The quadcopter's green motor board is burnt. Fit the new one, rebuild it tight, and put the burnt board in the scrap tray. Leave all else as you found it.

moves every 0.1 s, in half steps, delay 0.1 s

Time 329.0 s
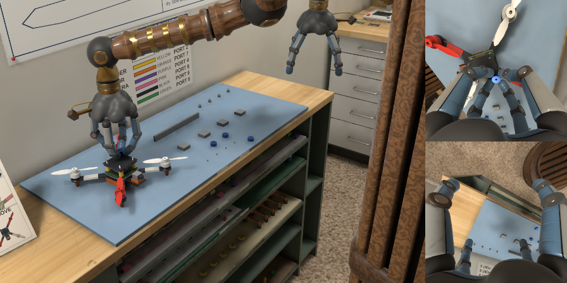C529 R581635619500600500417500444195t500390679i609500679m500609679r391500679e670576565 L429661527500600500401500511019t500519679i519500679m500480679r480500679e529562520

Lt500498500i495500500m500500499r500500499
Lt500498499i497500498m500505497r504500498
Lt500495497i493500495m500510495r509500495
Lt500493496i490499494m500513494r513500494
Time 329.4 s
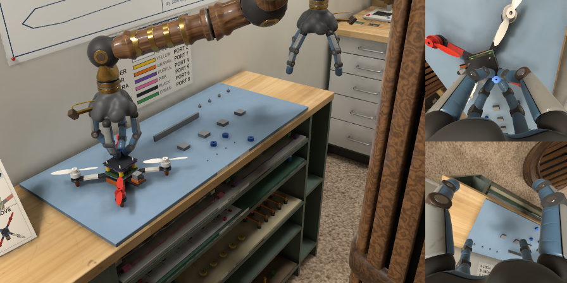C529 R581635619500600500417500444195t500390679i609500679m500609679r391500679e670576565 L429661527500600500401500512017t500518679i517500679m500482679r481500679e529562520

Lt500495497i492499495m499510495r510500495
L498498498500508500500t500495497m499510495
L498498498500544500500i491500495
L498500498502582500500t500494497i490500495m500511495r510499495
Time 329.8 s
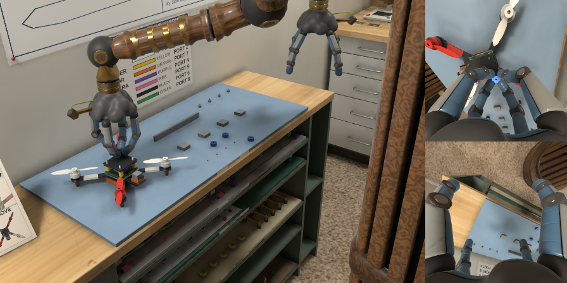C529 R581635619500600500417500444195t500390679i609500679m500609679r391500679e670576565 L429661527500600500402500518015t500517678i517500678m500482679r482501679e529562520

L500500496502602498500t500493496i489501494m501512494r511498494
L500500496500606500500m502513494r512498494
L500500496500608500500
L500500496502608500500i489502494r512497494
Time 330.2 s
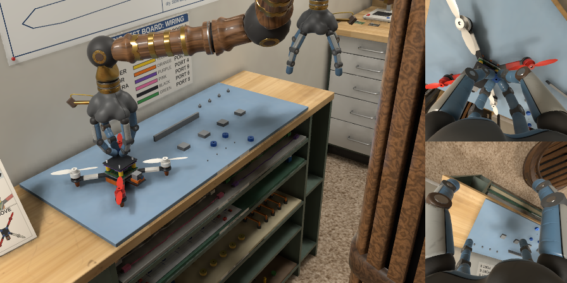C529 R581635619500600500417500444195t500390679i609500679m500609679r391500679e670576565 L429661528500600499451500587015t500517678i516500678m499483679r482501679e530574510

L500500496502608500500
L500500496502608500500
L500500498502608498500
L498500496502608498500
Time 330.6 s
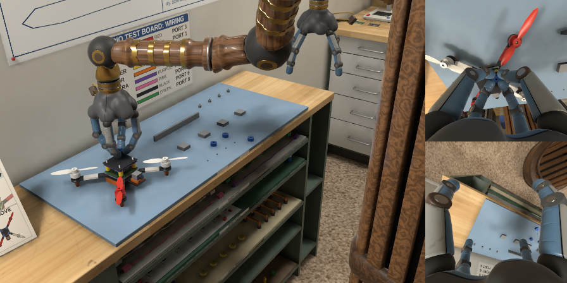C529 R581635619500600500417500444195t500390679i609500679m500609679r391500679e670576565 L429661528500600500520500598015t500517678i516501678m500483679r482501679e530582502

L500500496502608500500e482534456
L500500496502608500500
L500500496502608500500
L500500496502608500500
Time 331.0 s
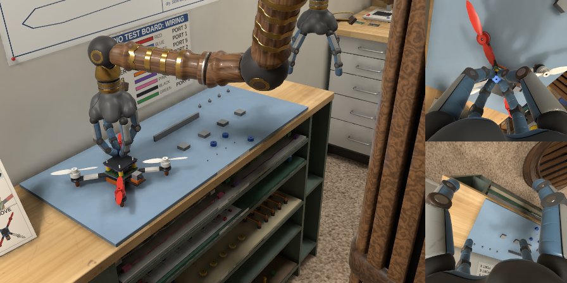C529 R581635619500600500417500444195t500390679i609500679m500609679r391500679e670576565 L429661528500600500586500551015t500517678i516501678m500483679r482501679e527590491

L500500496500608498500e475522464
L501500494500608498500
L500500496502606500500
L499500494502604500500e481512470
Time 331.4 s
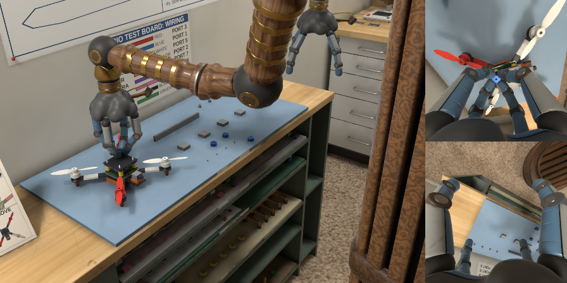C529 R581635619500600500417500444195t500390679i609500679m500609679r391500679e670576565 L429661528500600500596500472015t500517678i517501678m500483679r482501679e522596481

L499500494502604498500
L499500494500602498500
L499500494500602500500
L499500494502602500500
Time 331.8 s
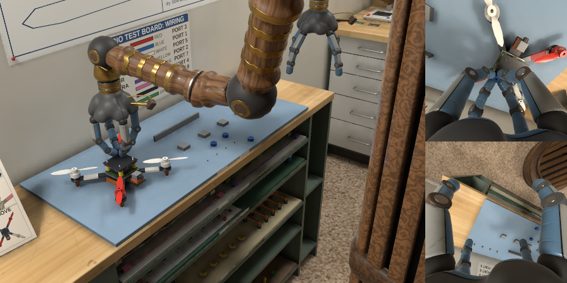C529 R581635619500600500417500444195t500390679i609500679m500609679r391500679e670576565 L429661528500600500548500412015t500517678i517501678m500483679r482501679e518599474

L499500494502602500500e487504487
L499500494500600500500
L499500494500598500500
L499500494500598500500t500492496i489502494r511497494
